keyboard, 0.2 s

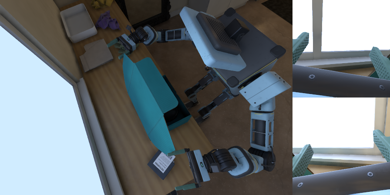R -252 637 602, -76 -7 -65, -64 -9 76, 108. L 51 635 -37, -98 -8 -18, -18 10 98, 110. Base. Camera 1755, -9 91 41, 100 9 0

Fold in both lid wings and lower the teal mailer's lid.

R> d23 f6 w1 L> d15 f6 w18 l1
